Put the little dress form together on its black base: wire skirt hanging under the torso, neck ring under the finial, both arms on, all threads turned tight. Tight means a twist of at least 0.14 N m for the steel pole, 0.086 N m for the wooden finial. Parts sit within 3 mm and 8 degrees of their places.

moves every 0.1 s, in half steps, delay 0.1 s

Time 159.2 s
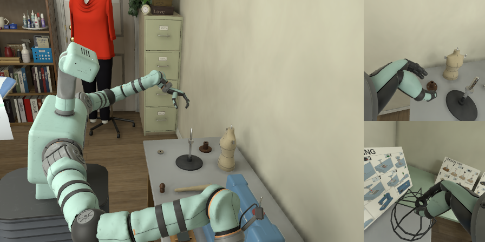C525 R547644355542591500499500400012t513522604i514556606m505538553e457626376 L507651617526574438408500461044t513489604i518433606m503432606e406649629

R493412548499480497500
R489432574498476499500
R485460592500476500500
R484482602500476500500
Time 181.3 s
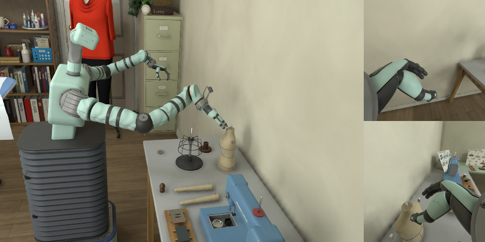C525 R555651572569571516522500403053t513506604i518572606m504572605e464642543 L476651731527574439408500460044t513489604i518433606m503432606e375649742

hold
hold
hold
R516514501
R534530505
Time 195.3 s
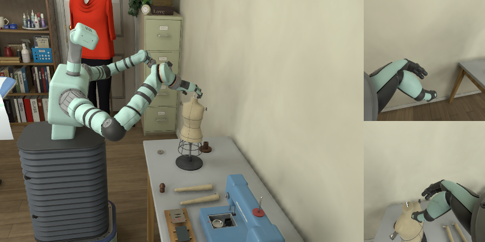C525 R517614565522572566596498471046t513510605i518569605m503569605e443629500 L476651731527574439408500460044t513489604i518433606m503432606e375649742

R496496499
R496494499 L496494499
R496488499e499486502 L496486499e500486500
R494476498e492468498 L496476499e496468501
R492464498e488454498 L496464499501500498500e496456499
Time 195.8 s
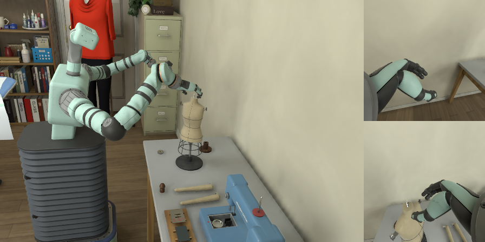C525 R517613565522572566596498471046t513510605i518569605m503569605e442627500 L476650731527574439408500460044t513489604i518433606m503432606e375648742

R493454496e489448501 L494456498e497450497
R496446499e492444504 L496446499e499444496
R498450499e494446504 L498448499e502446494
R500454500e494450504 L498452499e502452494
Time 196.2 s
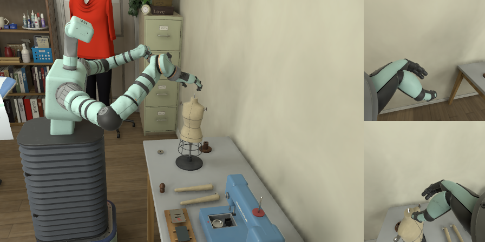C525 R516604565522572566596498471046t513510605i518569605m503569605e440616499 L476641731527574439408501460044t513489604i518433606m503432606e374636742

R500458500e496456505 L498456499e502456494
R498460499e496460505 L498460499e502460494
R497462497e495462503 L498464499e502462494
R497462497e495462503 L498464499e502462494
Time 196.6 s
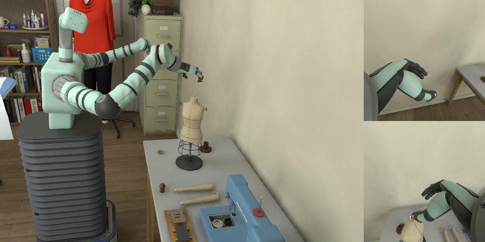C525 R516594565522572566596498471046t513510605i518569605m503569605e438605500 L476631731527574439408501460044t513489604i518433606m503432606e373626741

R498460499e498462506 L498460499e504460493
R498458499e498458506 L498456499e504458493
R498458499e496456505 L498456499e504456495
R498460499e498460506 L499460497e504460495
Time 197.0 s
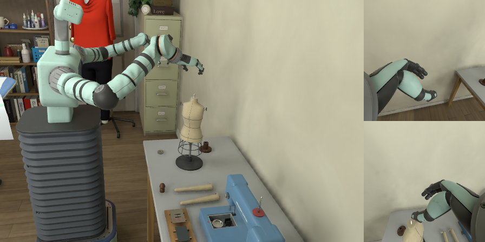C525 R516586565522572566596498471046t513510605i518569605m503569605e437596500 L476623731527574439408501460044t513489604i518433606m503432606e373617740

R498462499e499462504 L499462497e504462495
R500464500e499462504 L498462499e504462495
R500462500e499460504 L498462499e504462495
R499460497e499460504 L498460499e504460495
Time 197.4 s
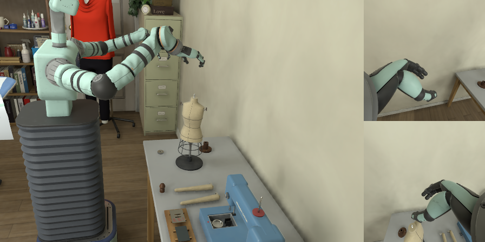C525 R516577565522572566596498471046t513510605i518569605m503569605e436584501 L476614731527574439408500460044t513489604i518433606m503432606e373606739

R499460497e499460504 L498460499e504458495
R498458499e499456504 L498458499e504456495
R498460499e497454503 L498460499e504456495
R498468499e496458501 L498468499e502460494
